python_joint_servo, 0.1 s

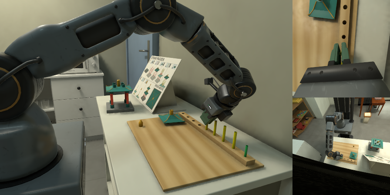R joints -2 57 71 41 65 59, 608 135 67, -11 59 -80, 98 20 1, 7. Torso joints 451. Base. Camera 211 -394 320, 29 92 -27, 96 -30 0
arm.servo_j([-0.043, 0.991, 1.243, 0.713, 1.131, 1.024])
arm.gripper.move(0.007)
torso.move(0.451)
base.move(0.000, 0.000, 0.000)

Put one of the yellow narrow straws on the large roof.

arm.servo_j([-0.044, 0.961, 1.249, 0.706, 1.149, 1.044])
arm.gripper.move(0.000)
